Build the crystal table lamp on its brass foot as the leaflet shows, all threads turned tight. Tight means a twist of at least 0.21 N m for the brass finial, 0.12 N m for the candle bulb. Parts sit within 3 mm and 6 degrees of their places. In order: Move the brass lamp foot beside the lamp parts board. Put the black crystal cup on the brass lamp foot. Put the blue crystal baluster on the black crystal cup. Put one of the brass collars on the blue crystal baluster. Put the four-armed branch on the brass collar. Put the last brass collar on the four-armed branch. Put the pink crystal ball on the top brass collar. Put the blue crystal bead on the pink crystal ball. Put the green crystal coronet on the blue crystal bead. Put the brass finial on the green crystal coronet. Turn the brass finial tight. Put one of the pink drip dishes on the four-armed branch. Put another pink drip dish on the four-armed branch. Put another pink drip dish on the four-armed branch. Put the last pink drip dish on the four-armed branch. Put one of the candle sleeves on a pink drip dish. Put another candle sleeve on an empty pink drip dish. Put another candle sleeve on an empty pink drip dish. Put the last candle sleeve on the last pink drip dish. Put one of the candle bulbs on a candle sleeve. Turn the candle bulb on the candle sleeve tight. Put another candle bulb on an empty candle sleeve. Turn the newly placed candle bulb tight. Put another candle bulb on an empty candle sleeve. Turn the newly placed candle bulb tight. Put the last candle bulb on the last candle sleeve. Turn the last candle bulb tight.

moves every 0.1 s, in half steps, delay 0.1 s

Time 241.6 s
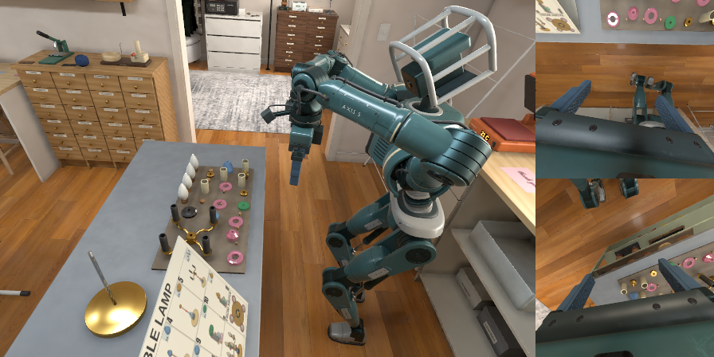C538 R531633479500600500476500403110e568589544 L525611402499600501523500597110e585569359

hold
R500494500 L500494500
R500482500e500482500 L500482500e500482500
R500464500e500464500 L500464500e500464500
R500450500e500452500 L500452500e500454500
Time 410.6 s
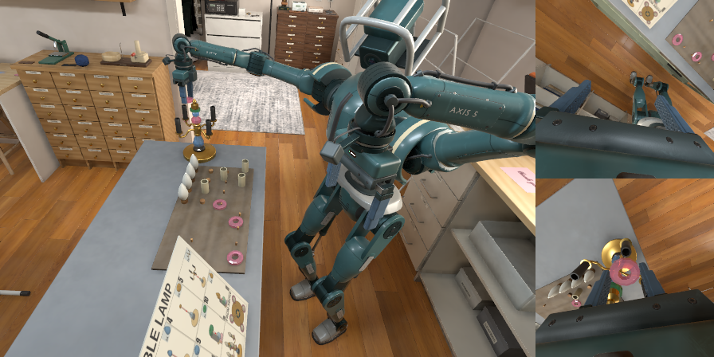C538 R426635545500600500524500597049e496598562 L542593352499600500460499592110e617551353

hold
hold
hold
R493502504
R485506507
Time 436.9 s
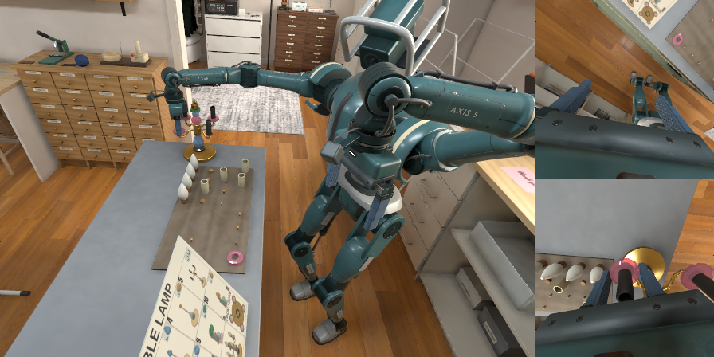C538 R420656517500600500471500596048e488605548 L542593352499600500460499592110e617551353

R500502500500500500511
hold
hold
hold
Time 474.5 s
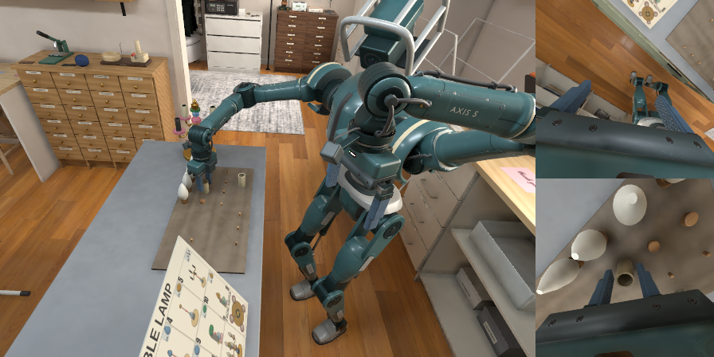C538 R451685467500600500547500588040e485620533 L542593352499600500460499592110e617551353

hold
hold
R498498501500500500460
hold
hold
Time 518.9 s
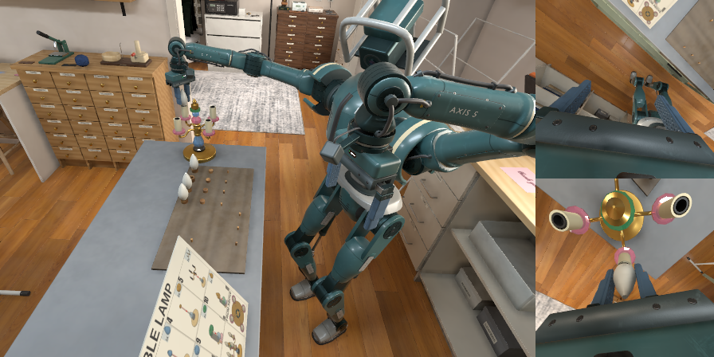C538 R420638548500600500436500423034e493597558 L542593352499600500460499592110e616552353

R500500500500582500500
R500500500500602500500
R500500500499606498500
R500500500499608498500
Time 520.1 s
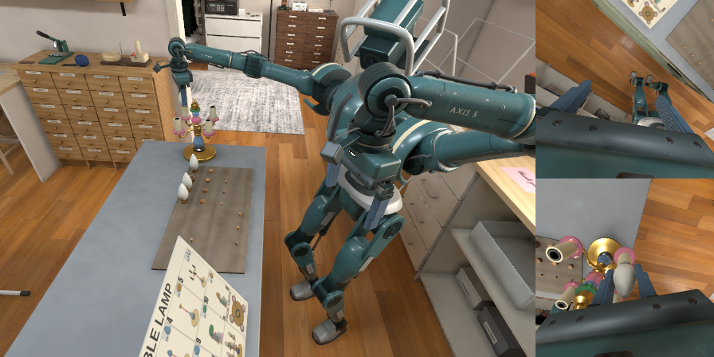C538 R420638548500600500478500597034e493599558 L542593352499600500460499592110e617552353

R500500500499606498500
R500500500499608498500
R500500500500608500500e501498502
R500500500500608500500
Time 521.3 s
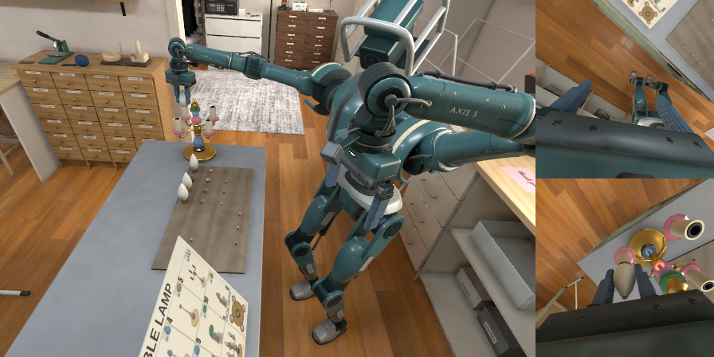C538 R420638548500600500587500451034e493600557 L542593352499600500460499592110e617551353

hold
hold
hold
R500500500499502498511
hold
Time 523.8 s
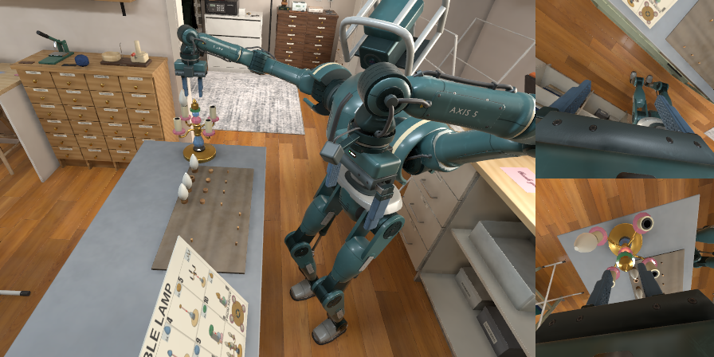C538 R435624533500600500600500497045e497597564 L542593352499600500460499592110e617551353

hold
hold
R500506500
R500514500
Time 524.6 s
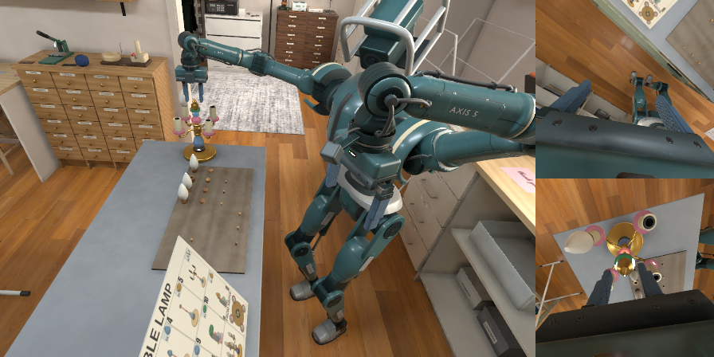C538 R435631532500600500600500497045e498599565 L542593352499600500460499592110e617551353

R500528500
R500518500
R500508500
R500504500
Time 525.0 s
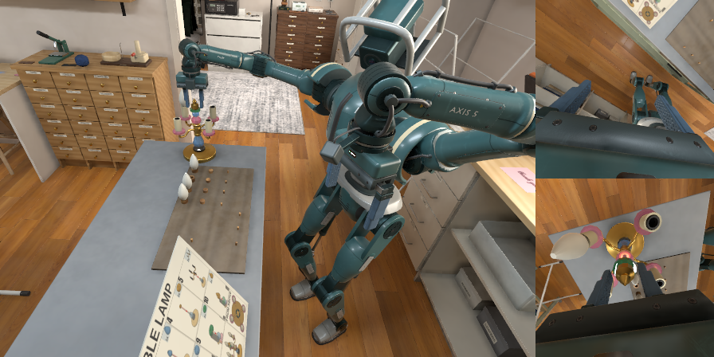C538 R435635532500600500600500497045e499601566 L542593352499600500460499592110e617551353

hold
R500500500500498500460
R500500500500498500460
R500500500500500500460
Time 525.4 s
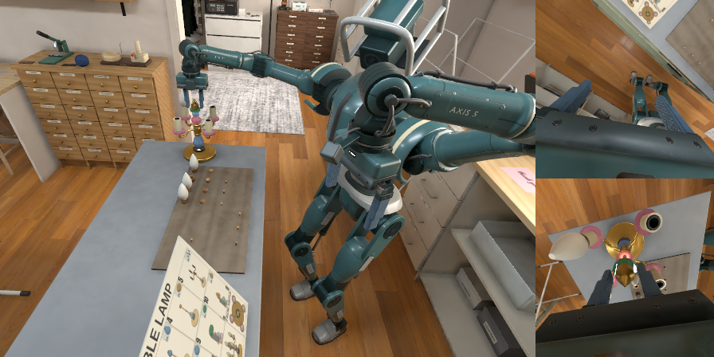C538 R435636532500600500600500498034e499601566 L542593352499600500460499592110e617551353

R500500500500500500466
hold
hold
R500500500500504500500
R500500500500518500500
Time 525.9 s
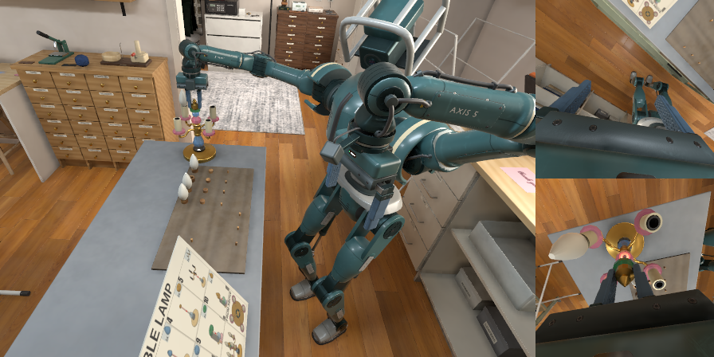C538 R435636532500600500600500498029e499601566 L542593352499600500460499592110e617551353

R500500500500530500500
R500500500500524500500
R500500500500512500500
hold
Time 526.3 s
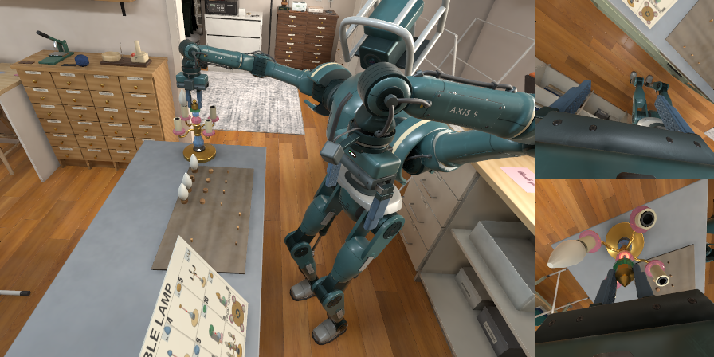C538 R435636532500600500599500484029e499601566 L542593352499600500460499592110e617551353

hold
R500500500500502500510
hold
hold
R500500500500502500500
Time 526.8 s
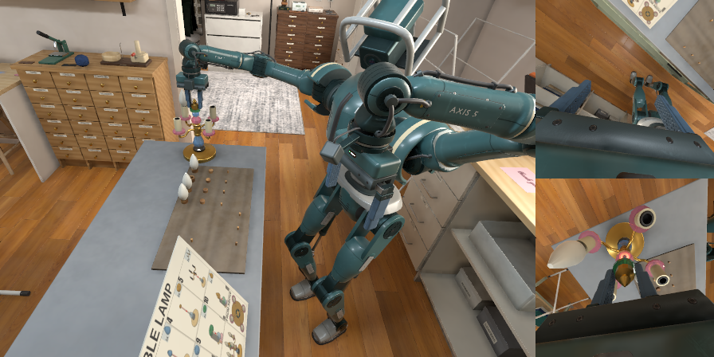C538 R435636532500600500599500483039e499601566 L542593352499600500460499592110e617551353

R500498500
R500492500
R499482498
R500464497
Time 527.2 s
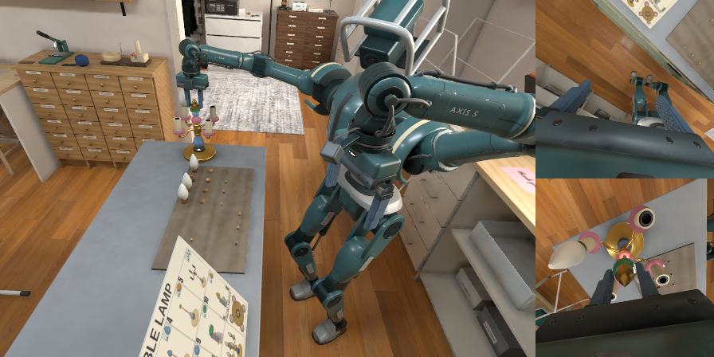C538 R435634533500600500598500483039e499600566 L542593352499600500460499592110e617551353

R501454494500498500500
R501470473500490500500
R501496448500480500503
R500524428500470500500
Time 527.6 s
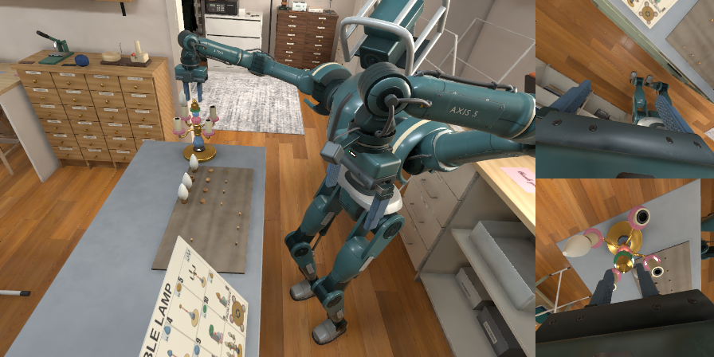C538 R435628529500600500599500487039e496599562 L542593352499600500460500592110e617551353

R500540422500464500500
R500550419500462500500
R501552416500464500503
R501552416500464500500
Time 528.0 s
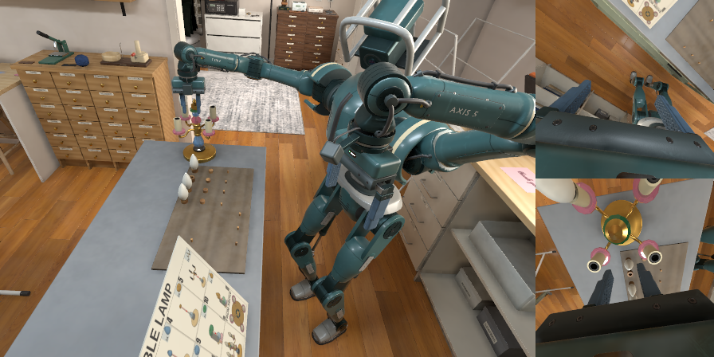C538 R435636512500600500599500513045e491602555 L542593352499600500460500592110e617551353

R501550416500462500500
R499550418500462500500
R499552418500462500500e482514453
R501554416498462501500e479514447
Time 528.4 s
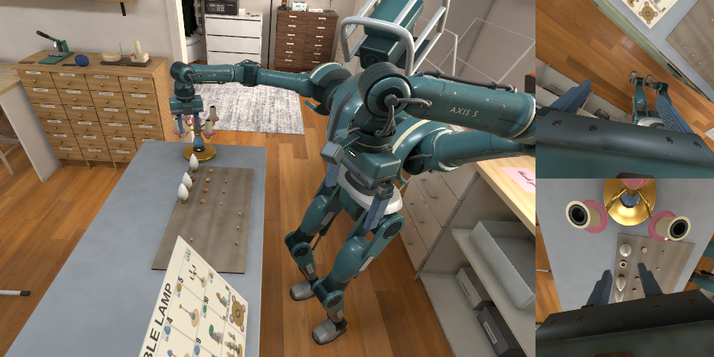C538 R435647494500600500592500539045e487606545 L542593352499600500460500592110e617551353

R501552413498464501503
R500550419500466500500
R500546428500468500500
R500538440498474501500
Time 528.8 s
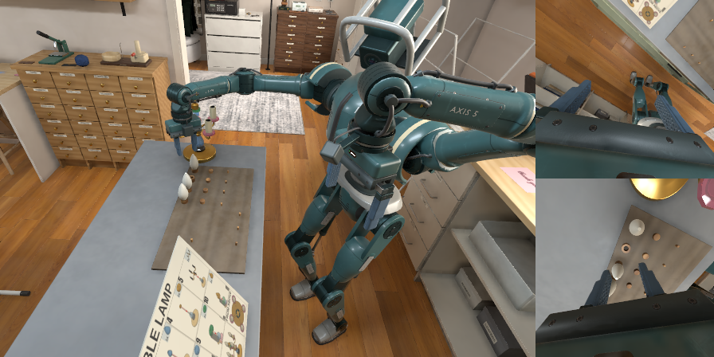C538 R435658477501600500578499562048e483609532 L542593352499600500460500592110e617551353

R500530453498480501500
R500522469500488500500
R501514479500492500500
R500506490
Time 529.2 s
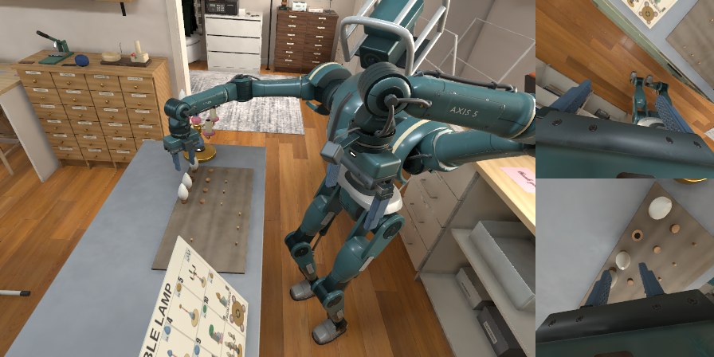C538 R435664468500600500570499572048e482611526 L542593352499600500460499592110e617551353

hold
hold
R500506500
R500516500
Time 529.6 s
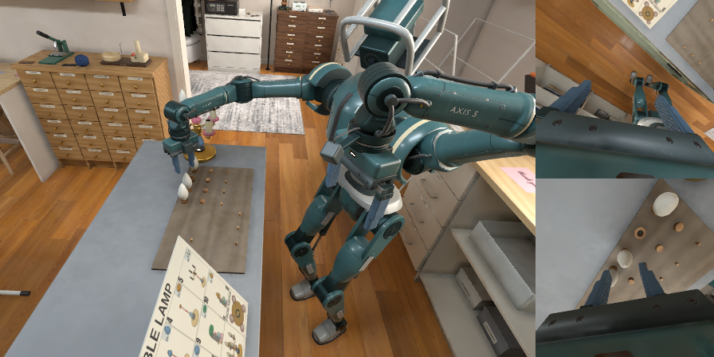C538 R435665467500600500569500572048e482612526 L542593352499600500460499592110e617551353

R500530500
R498544501
R500554500
R500558500
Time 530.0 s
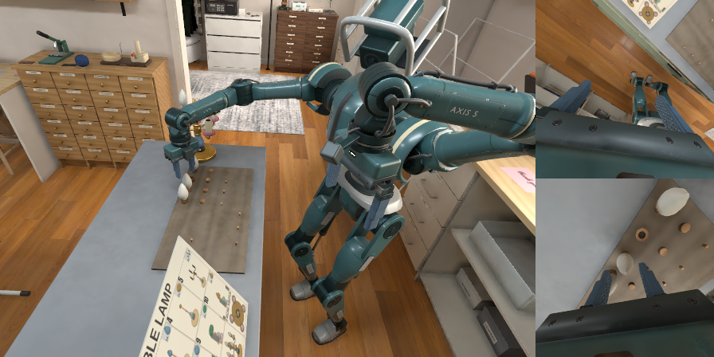C538 R435673468500600500569500572048e483615525 L542593352499600500460499592110e617551353

R500550500
R500538500
R500526500
R500518500
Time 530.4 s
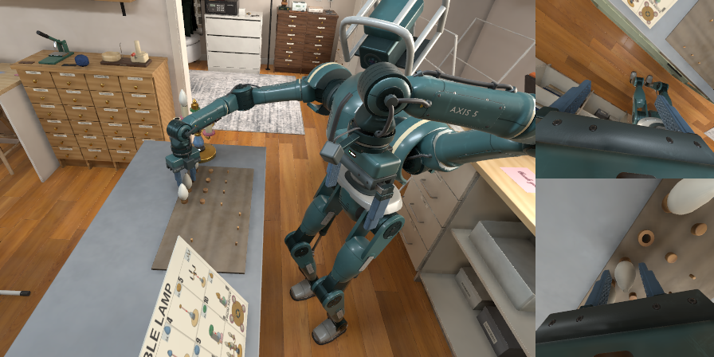C538 R435682468500600500569500572048e484619524 L542593352499600500460499592110e617551353

R500510500
hold
hold
R500500500500500500460
R500500500500500500460
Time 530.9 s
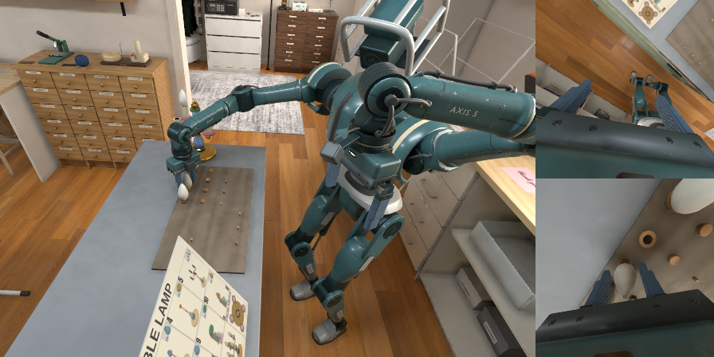C538 R435683468500600500569500573047e484620524 L542593352499600500460499592110e617551353

R500500500500500500460
R500500500500500500462
hold
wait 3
R500492500
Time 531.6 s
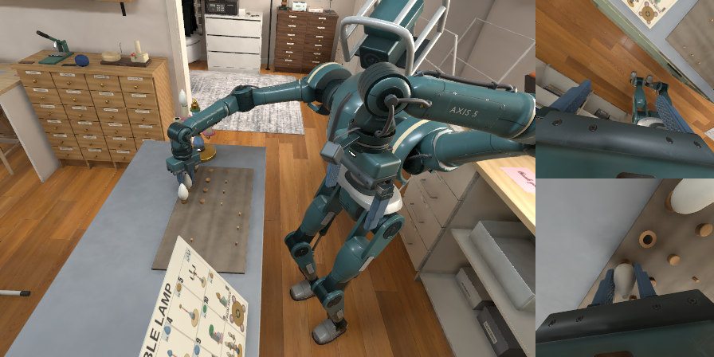C538 R435683468500600500569500573033e484620524 L542593352499600500460499592110e617551353

R500482500
R500464500
R501448502
R503430510500494500500
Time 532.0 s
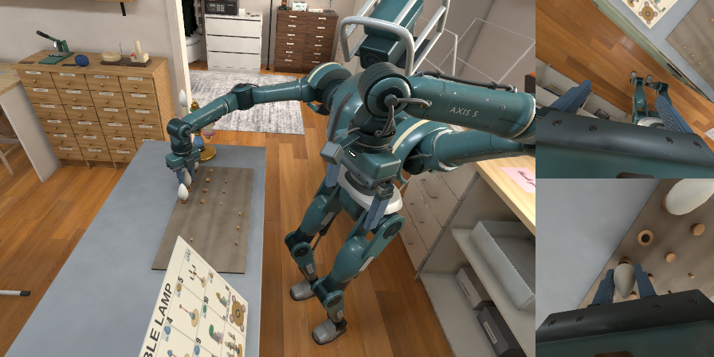C538 R435676468500600500569500572033e483617525 L542593352499600500460499592110e617551353

R504420523500490500500
R506420542500482500500
R512428558500474500500
R513430569500468500500
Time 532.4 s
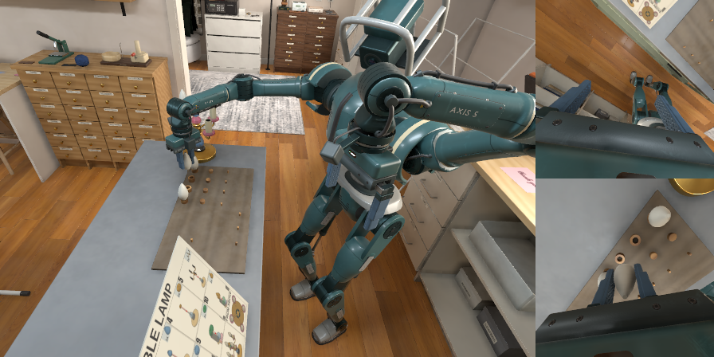C538 R437660476500600500559500581033e484610534 L542593352499600500460499592110e617551353

R514428574500466500500
R516428575502464499500
R516426575502464499500
R514428577502464499500
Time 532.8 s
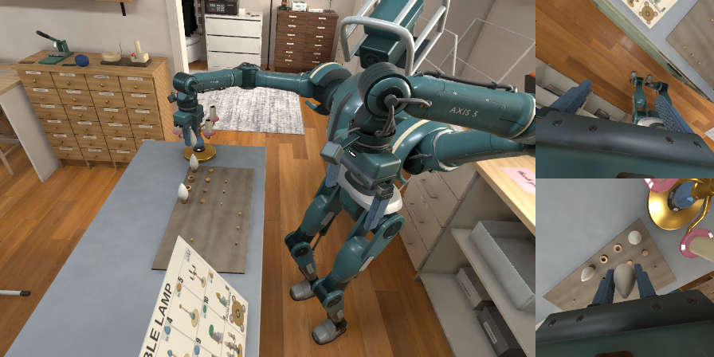C538 R440645491500600500537500593033e487604547 L542593352499600500460499592110e617551353

R515430578500462500500
R515434578500462500500
R517440580500464500500
R515450581502462499500
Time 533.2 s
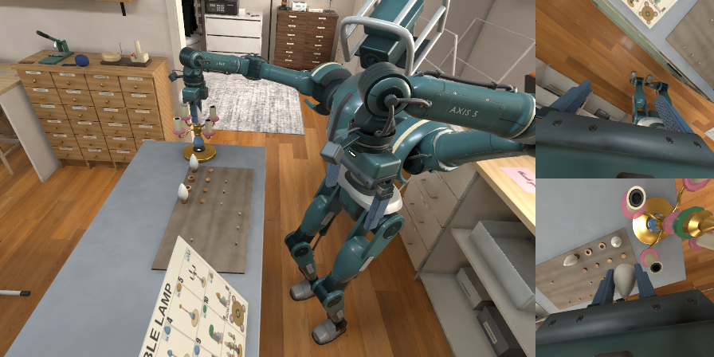C538 R443631508499600500510500599033e493599558 L542593352499600500460499592110e617551353

R514460579502462499500
R515470578502462499500
R515478578500462500500
R515492578500462500500
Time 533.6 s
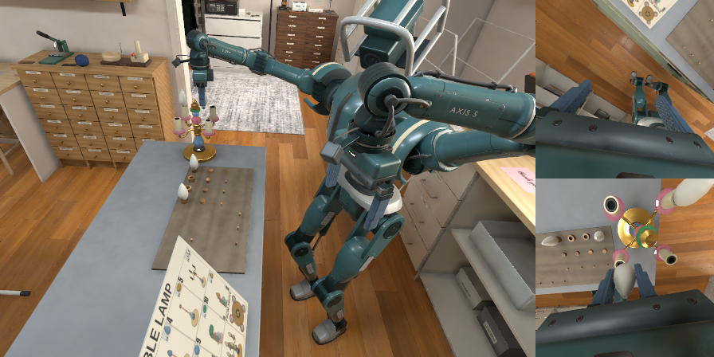C538 R446624524500600500483500598033e500598567 L542593352499600500460499592110e617551353

R515502581500464500500
R514514574500466500500
R512520565500468500500
R511522554502472499500
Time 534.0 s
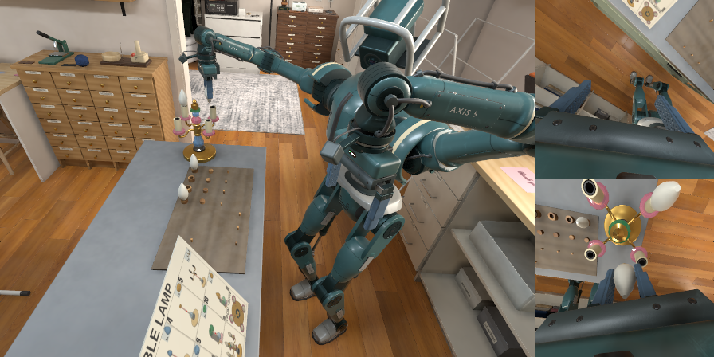C538 R449626540500600500458500591033e509599576 L542593352499600500460499592110e617551353

R509520545502480499500
R506516532500486500500
R504512520500492500500
R500506510500496500500
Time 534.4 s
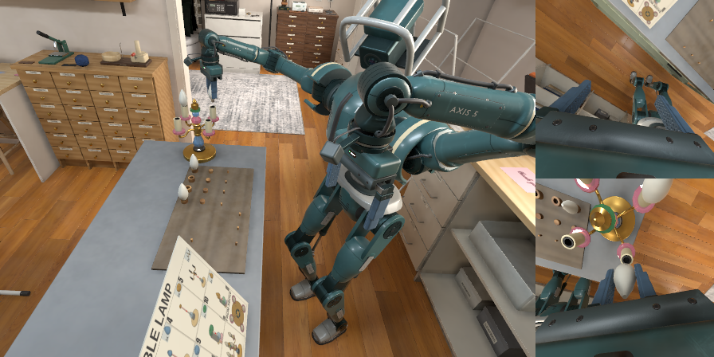C538 R451629547500600500448500586033e513600579 L542593352499600500460499592110e617551353

hold
R500500500
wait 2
R499506498
R496512498
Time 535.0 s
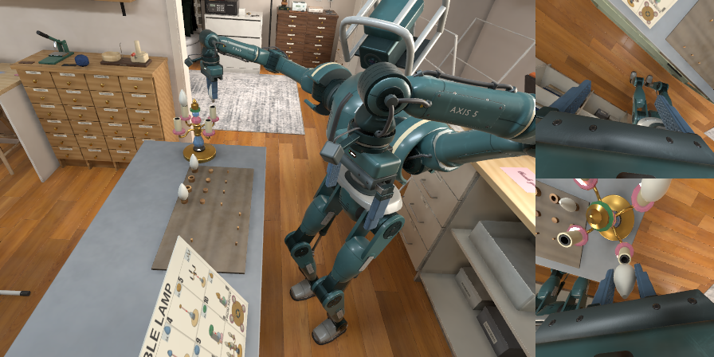C538 R451630548500600500448500585033e514600580 L542593352499600500460499592110e617551353

R496518498
R497520497
R499518498
R499516498
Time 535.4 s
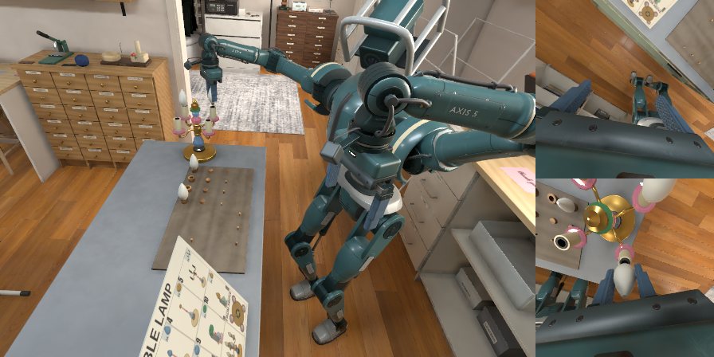C538 R450633547500600500448500585033e514600580 L542593352499600500460499592110e617551353

R500514500
R500512500
hold
hold
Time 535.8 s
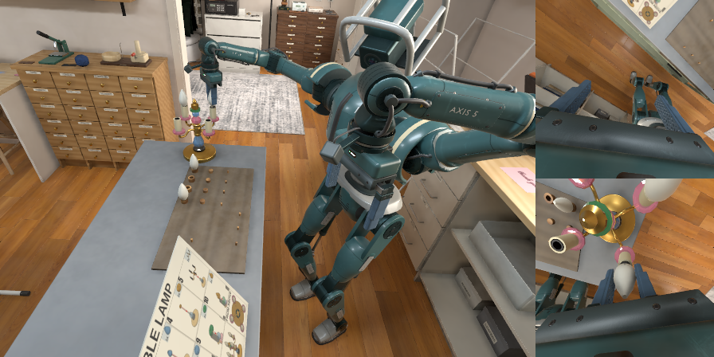C538 R450636547500600500448500585033e514601580 L542593352499600500460499592110e617551353

hold
R500504500500544500500
R500504500500588500500
R500504500500610500500
